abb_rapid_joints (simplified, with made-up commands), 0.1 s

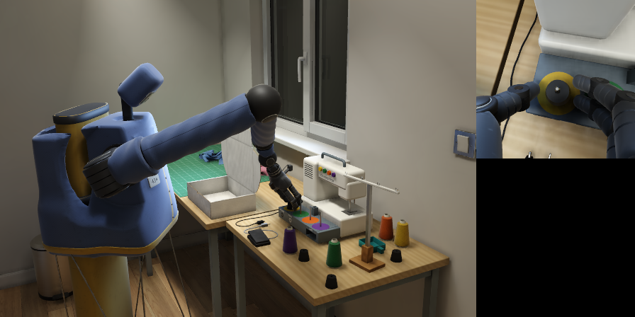R joints 115 -6 -113 110 -45 -12 -109, 612 364 88, 31 40 -86, 71 -70 -8, 46, tips 0 -34 176, 15 33 178, -15 37 178. Torso joints 544. Camera 835 -1647 858, -21 94 -27, 98 21 -4
MoveAbsJ [115.1,-6.0,-112.5,109.5,-44.5,-11.7,-108.6], v10, fine, tool0;
g_MoveTo 46.1;
Set_thumb [0.0,-33.5,176.4];
Set_index [15.2,32.6,178.4];
Set_middle [-15.2,37.5,177.8];
Set_torso [543.8];

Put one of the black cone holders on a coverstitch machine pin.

MoveAbsJ [115.0,-5.8,-112.5,109.6,-44.5,-11.8,-108.6], v10, fine, tool0;
g_MoveTo 53.1;
Set_thumb [0.0,-39.5,176.4];
Set_index [15.2,37.7,178.4];
Set_middle [-15.2,43.5,178.8];
